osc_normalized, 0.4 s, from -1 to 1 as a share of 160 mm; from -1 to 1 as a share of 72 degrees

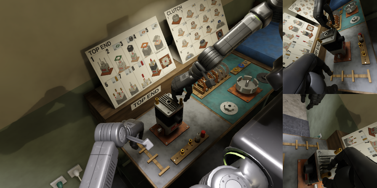R 385 -32 1081, -1 -1 -100, 61 80 -1, 9, tips 15 30 125, 15 64 126, 6 44 72, -10 41 65, -21 39 59. L 338 238 1091, 0 0 -100, -50 87 0, 13, tips 15 -27 124, 15 -67 126, 7 -43 74, -10 -40 66, -21 -39 60. Base. Camera -42 435 1787, 58 -37 -72, -62 -78 -10

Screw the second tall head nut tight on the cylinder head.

[-0.001, 0.011, 0.000, 0.005, 0.002, 0.355, 0.80, 0.000, 0.000, 0.000, 0.000, 0.000, 0.000, -0.003, 0.000, 0.007, 0.000, 0.000, 0.000, 0.000, 0.000, 0.000, 0.000, 0.000, 0.000, 0.000, 0.000, 0.000, 0.74, 0.000, 0.000, 0.000, 0.000, 0.000, 0.000, 0.000, 0.000, 0.000, 0.000, 0.000, 0.000, 0.000, 0.000, 0.000, 0.000, 0.000, 0.000]
